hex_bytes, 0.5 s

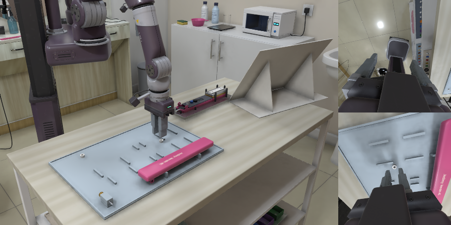R -33 522 938, 0 100 1, 68 0 -74, 23. L -136 336 1569, 0 100 0, 34 0 -94, 94. Base. Camera 572, 0 43 90, 100 0 0

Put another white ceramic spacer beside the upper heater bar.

80D80B95D7F57F3800C1D801805800800800800000800800800
